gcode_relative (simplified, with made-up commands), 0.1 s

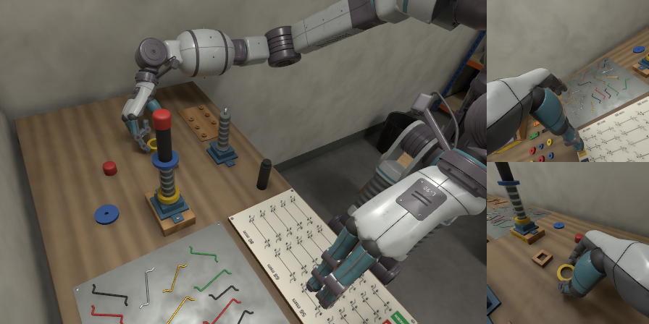R 650 -480 21, -16 48 -87, 95 30 0, 26, tips 22 24 153, 22 88 154, 9 54 86. L 584 143 255, 0 0 -100, -100 0 0, 119, tips 21 13 152, 30 -130 154, 6 -130 154. Base. Camera 875 216 644, -46 -56 -69, -83 55 11

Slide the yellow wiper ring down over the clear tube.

T1 G91 G1 X-6.6 Y3.2 Z12.0 A0.0 B0.0 C0.0 S11.5
T1 M100 (middle) 0.0 0.3 -1.5
